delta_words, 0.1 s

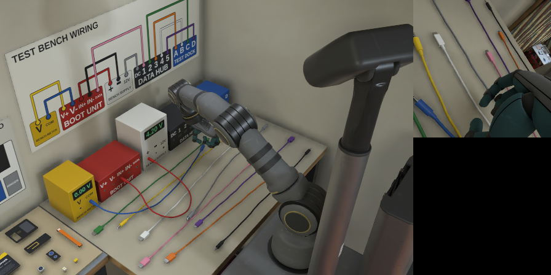R 5 938 1185, -18 98 11, 94 20 -28, 10, tips 14 24 90, 16 55 92, 6 37 58. Base. Camera 995, 1 61 80, 100 -2 0

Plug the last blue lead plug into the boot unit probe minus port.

R left 12 down 6 away 25 tipaway 0 open 2t500499500i500502500m500500504 B500500500
